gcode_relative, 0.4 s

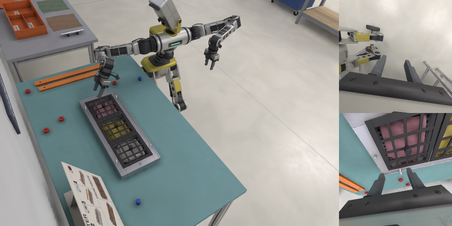R 221 -644 133, 0 -42 -91, 100 0 0, 60. L 329 164 142, 0 0 -100, 100 1 0, 50. Base. Camera 1411 -1010 1267, -53 43 -73, 54 84 9

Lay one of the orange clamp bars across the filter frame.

T1 G91 G1 X-1.2 Y0.0 Z0.3
M100 (base) 0.5 0.0 -5.5
